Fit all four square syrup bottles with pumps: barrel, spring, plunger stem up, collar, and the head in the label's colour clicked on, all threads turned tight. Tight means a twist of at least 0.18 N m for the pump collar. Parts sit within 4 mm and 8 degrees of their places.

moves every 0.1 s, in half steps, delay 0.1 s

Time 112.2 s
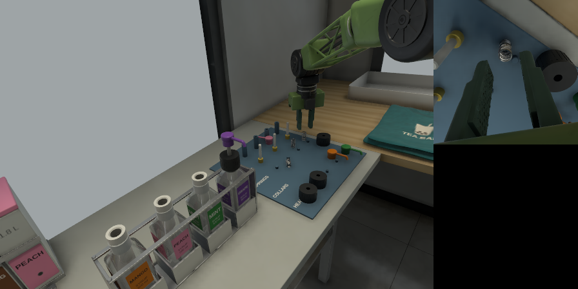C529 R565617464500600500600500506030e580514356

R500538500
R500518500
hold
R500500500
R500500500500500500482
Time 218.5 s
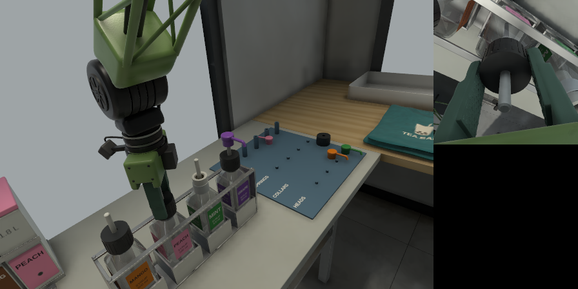C529 R462586343499600499497501600045e526452277

R500500500500548500500
R499500502501572498500
R499500502501582498500
R499500502500584500500
R499500502500584500500
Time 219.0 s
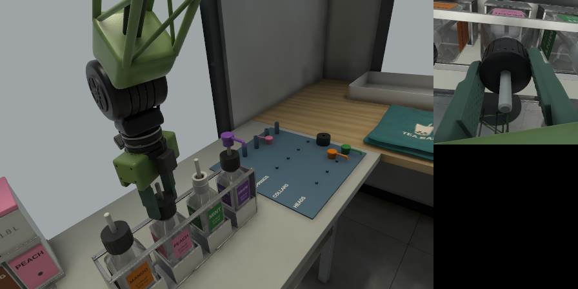C529 R462586343499600500548501588045e526452277

R499500502500582500500
R499500502500582500500
R499500502500584500500
R499500502500584500500
R501500502500584500500
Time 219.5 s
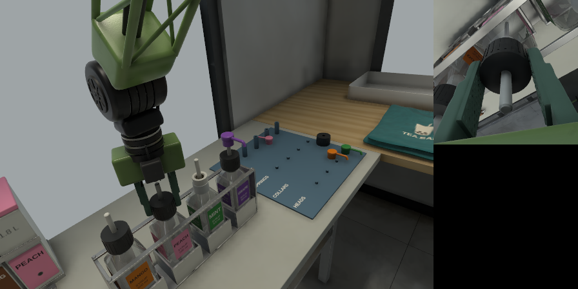C529 R462586343499600500595501530045e526452277

R501500502500584500500
R501500502500582500500
R501500502500582500500
R501500502500584500500
R501500502500584500500
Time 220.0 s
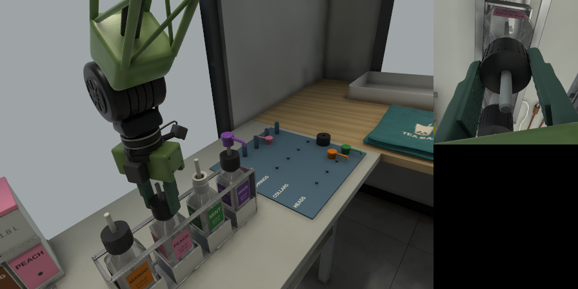C529 R462586343500600501590501456045e526452277

R501500502500584500500
R501500502500584500500
R504500501500584500500
R504500501500582500500
R504500501500580500500
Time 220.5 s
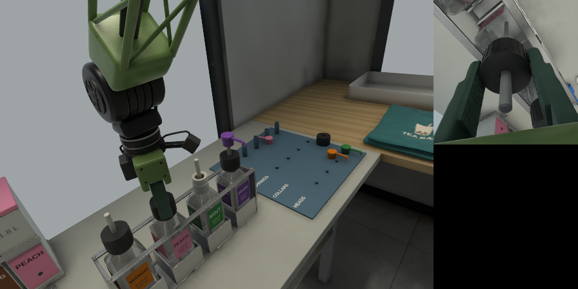C529 R462586343500600501534501406045e526452277

R504500501500576500500
R504500501500566500500
R504500501500552500500
R502500501500544500500
R502500501500544500500
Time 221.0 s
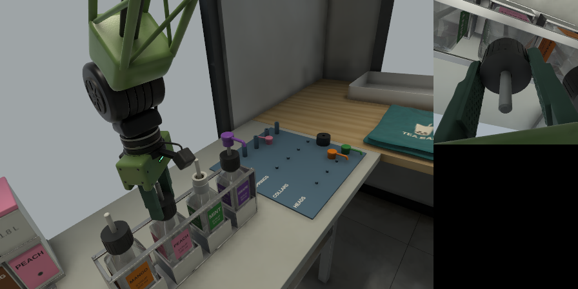C529 R462586343501600500476501403046e525452277

R499500502500544500500
R501500502500544500500
R499500502500536500504
R499500502500522500500
hold
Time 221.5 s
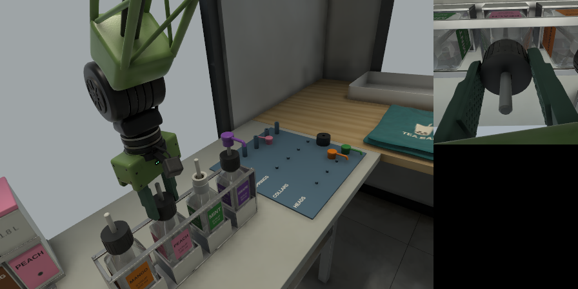C529 R462586343501600499447500415045e525452277

hold
hold
hold
R499498502502504501511
hold
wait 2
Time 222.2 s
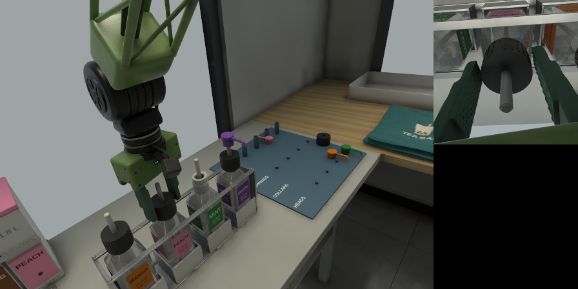C529 R462586343501600500445500417056e526452277

hold
hold
R500474500
R502444501
R503420503500498500500
R509418513500492500500
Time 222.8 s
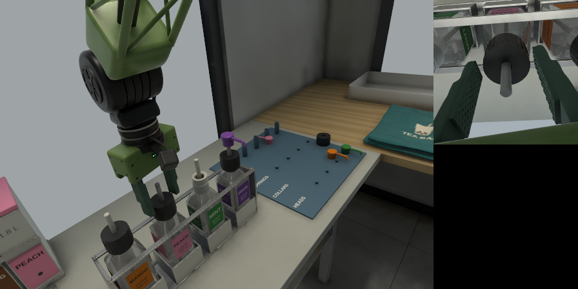C529 R462580343501600500444501417056e528450275

R531426541498472499500
R554436572498452499506
R566458594500440500500
R571470599500438500500
R575484602500438500500
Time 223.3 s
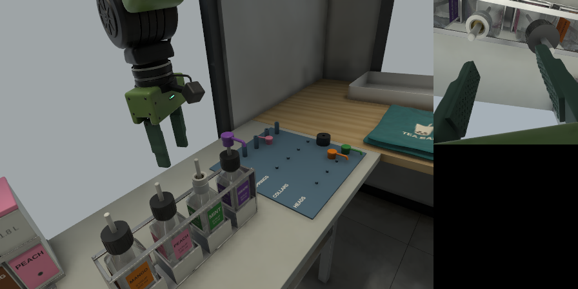C529 R472562357501600500472500404062e537446277

R575498607500438500500
R576506603500438500500
R574514604500438500500
R573526602500436500500
R573532602502436501500
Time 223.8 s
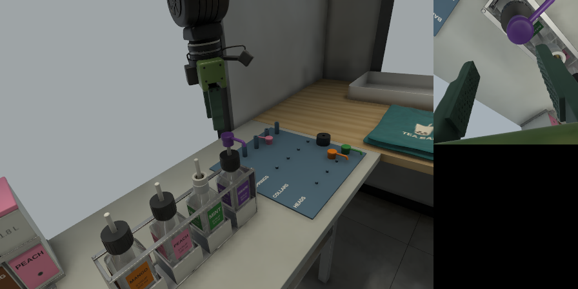C529 R490561381500600499524499403062e545452293

R571538599502438501500
R572542597500438500500
R570550597500438500500
R568554594502438501500
R565560591502438501500
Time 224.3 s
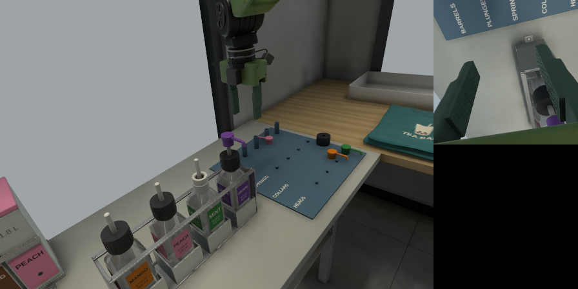C529 R509571408500600499573499432062e553465313

R564566587500438500500
R563574585500438500500
R559580582502438501500
R550584571502440501500
R541588558502444501500
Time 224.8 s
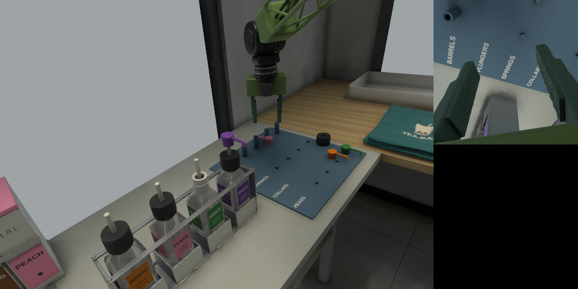C529 R527590434500600499599500488062e559483332

R526574536502456501500
R514556518502470501500
R505528505501484498500
hold
hold
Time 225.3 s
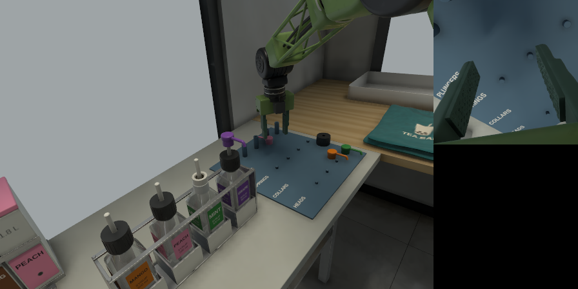C529 R534608443500600499597500523062e562496342

hold
B500500499
B500500489
B500500471
B501500454
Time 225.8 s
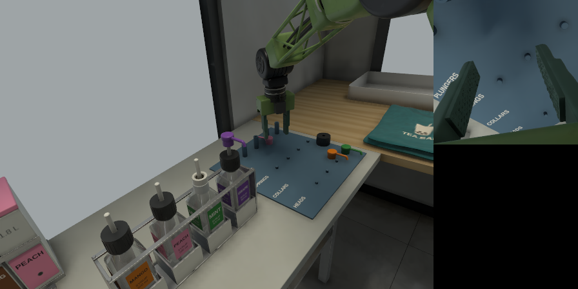C529 R536607444500600500597500522062e563496342

B501500447
B500500452
B499500466
hold
hold
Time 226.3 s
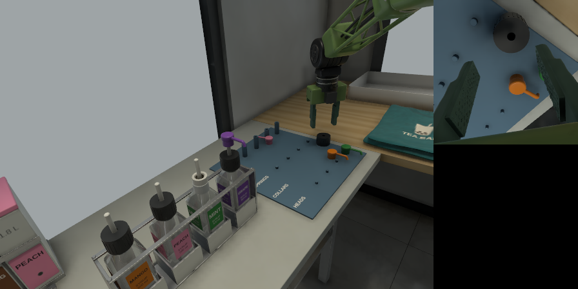C529 R579607452500600499600500506062e589496348

hold
hold
hold
hold
R500524508
